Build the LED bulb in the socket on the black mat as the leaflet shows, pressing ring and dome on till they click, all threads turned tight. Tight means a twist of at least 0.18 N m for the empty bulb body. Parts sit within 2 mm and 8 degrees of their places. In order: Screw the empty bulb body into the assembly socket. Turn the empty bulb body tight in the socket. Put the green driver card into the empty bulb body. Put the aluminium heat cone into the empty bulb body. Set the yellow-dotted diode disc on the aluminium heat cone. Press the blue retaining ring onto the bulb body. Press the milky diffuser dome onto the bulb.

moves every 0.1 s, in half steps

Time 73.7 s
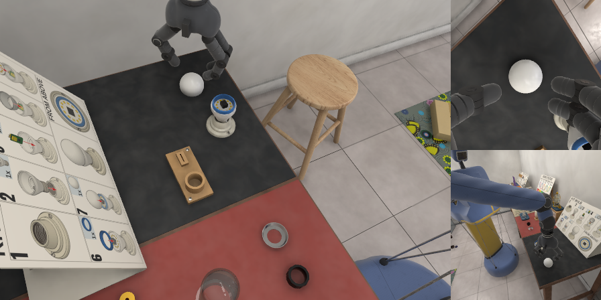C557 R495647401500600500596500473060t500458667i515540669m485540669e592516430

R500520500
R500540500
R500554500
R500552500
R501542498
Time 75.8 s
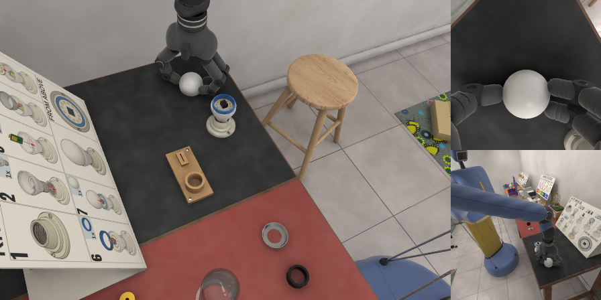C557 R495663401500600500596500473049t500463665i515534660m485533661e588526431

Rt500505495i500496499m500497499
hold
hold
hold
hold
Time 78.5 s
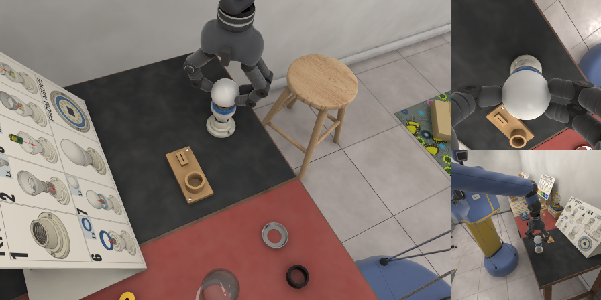C557 R513638373500600500596500473048t500463661i515534660m485533661e595509431

R500510497
R500508497
R502508497
R502508497
R501508498
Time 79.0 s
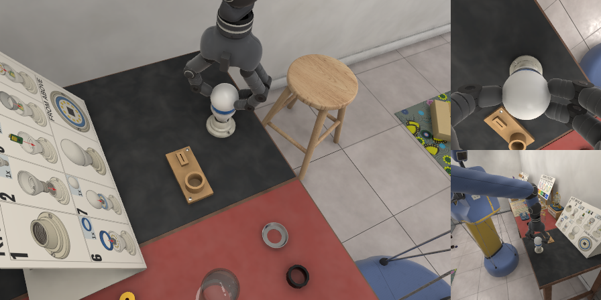C557 R513642373500600500596500473048t500463661i515534660m485533661e594511431

R500508497
R500506497
R501504498
R501504498
R501504498
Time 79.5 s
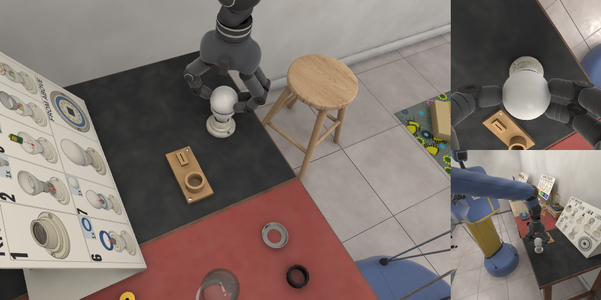C557 R513644373500600500596500473049t500463661i515534660m485534661e594512431

R501504498
R501502498
R500504497
hold
R501498498
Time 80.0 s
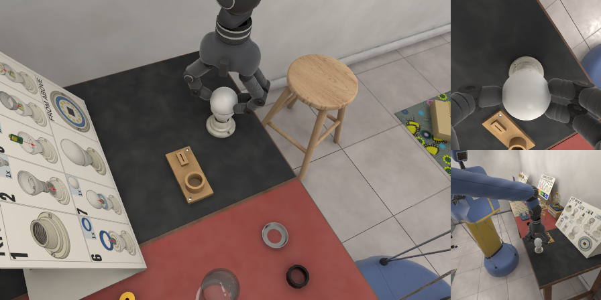C557 R513645373500600500596500473049t500463661i515534660m485534660e593513431

hold
hold
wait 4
R500502497t500508497i500494499m500495499
R500508497t500511496i500491499m500492499
R501512498t500512496
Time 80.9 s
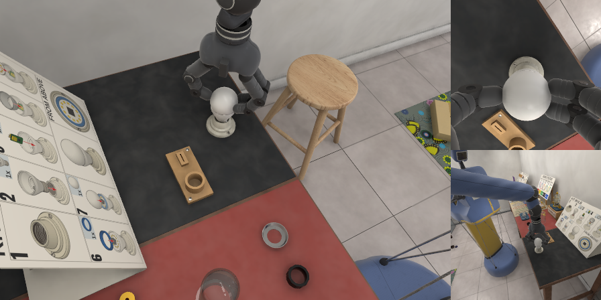C557 R513645373500600500596500473048t500464660i515534660m485534660e593513431

R501512498t500511496i500491498
R501514498
hold
R501514498t500510498i500490497m500490497
R501516498
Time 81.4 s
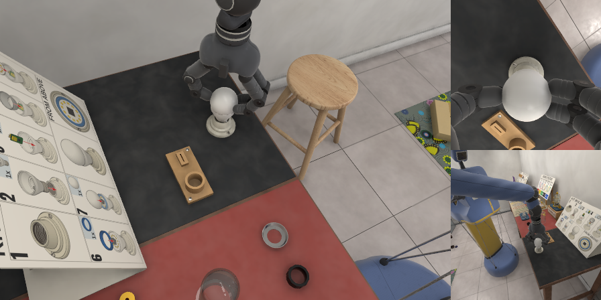C557 R513646373500600500596500473048t500463660i515534659m485533660e593514431

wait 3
R501514498
hold
hold
R501510498
R501504498t500508499i500492499m500492499
R501500498t500507499m500493499
R501496498t500506499i500493499m500494499
R501494498
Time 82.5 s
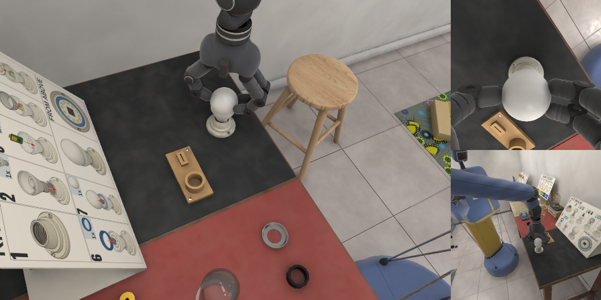C557 R513645373500600500596500473048t500463661i515534659m485533660e593514431

Rt500506499i500494499
Rt500505499
R500496497m500495499
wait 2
R500494497t500503499i500497499m500497499
Rt500500499i500499500m500499500
R500492497t500499501i500501501m500501501
R501488498t500497505i500503504m500503503
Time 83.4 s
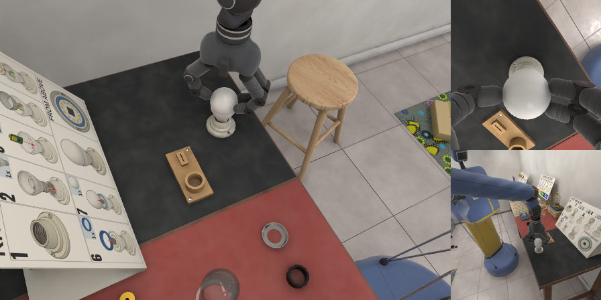C557 R513644373500600500596500473051t500461662i515535661m485535661e594513431

R501480498t500496506i500504505m500504505
R501472498t500493510i500508512m500509512
R501456496t500486511i500515514m500515514
R501442496t500486508i500514510m500515510
R501430498i500510505m500510505e512462494
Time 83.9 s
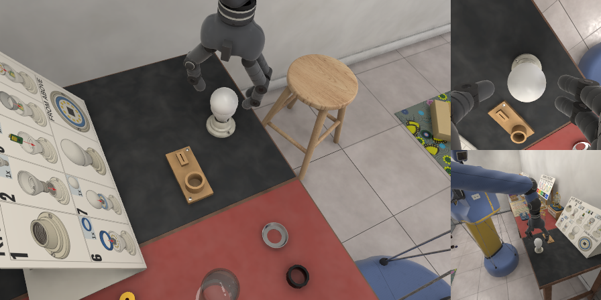C557 R513634373500600500596500473085t500445677i515552677m485553677e596508431

R501428498e513458493
R500428497
R501436498
R501448498
R501462496
